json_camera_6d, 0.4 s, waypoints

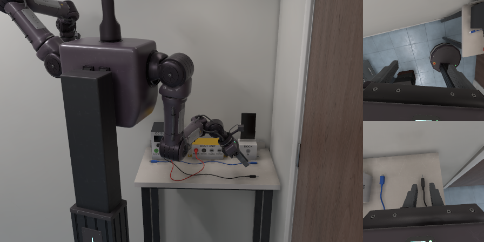R 282 182 1759, 65 72 23, -6 35 -94, 26. L -507 -232 1827, 2 94 35, 94 11 -34, 110. Base. Camera 874, -1 -94 -35
{"right": {"position": [0.282, 0.182, 1.759], "rotation": [0.757, -0.596, -0.269, -0.057, 0.350, -0.935], "gripper": 0.026}, "left": {"position": [-0.507, -0.232, 1.827], "rotation": [0.354, -0.334, 0.874, 0.935, 0.110, -0.337], "gripper": 0.110}, "base": [0.000, 0.000, 0.000]}

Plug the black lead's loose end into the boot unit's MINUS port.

{"right": {"position": [0.295, 0.188, 1.762], "rotation": [0.756, -0.597, -0.269, -0.054, 0.353, -0.934], "gripper": 0.026}, "left": {"position": [-0.506, -0.232, 1.826], "rotation": [0.354, -0.333, 0.874, 0.935, 0.110, -0.337], "gripper": 0.110}, "base": [0.000, 0.000, 0.000]}
